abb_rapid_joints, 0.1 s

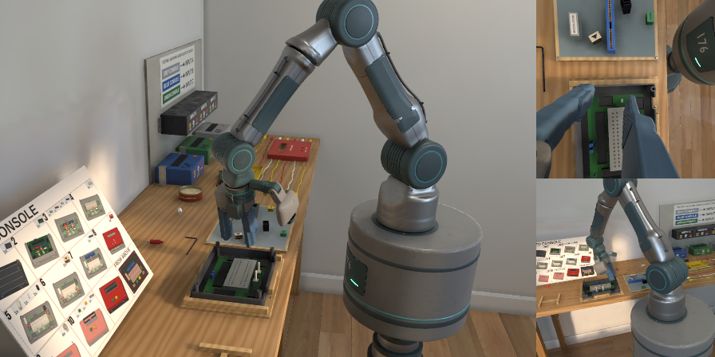R joints -11 29 115 -13 51 -32, 458 38 68, -20 -21 -96, -78 62 2, 49. Torso joints 130. Base. Camera 675 1180 660, -21 -91 -35, -98 21 4
MoveAbsJ [-10.7,28.5,115.1,-12.8,50.6,-31.5], vmax, fine, tool0;
g_MoveTo 48.7;
Set_torso [129.7];
Set_base [0.0,0.0,0.0];

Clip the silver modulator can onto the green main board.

MoveAbsJ [-7.5,28.0,115.5,-11.8,49.0,-26.1], vmax, fine, tool0;
Set_base [-0.1,-0.1,0.0];
